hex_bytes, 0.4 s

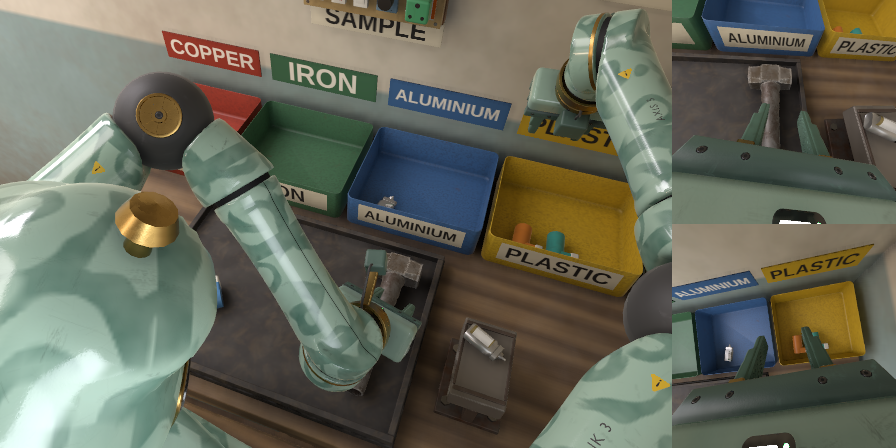R 317 457 568, 16 86 48, 96 -1 -30, 48. L 84 628 379, 37 66 65, 85 5 -53, 40. Base. Camera 711, 0 76 65, 100 0 0

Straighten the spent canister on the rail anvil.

8008008008008008008F99078E17B55D573AAC1A1D800800800
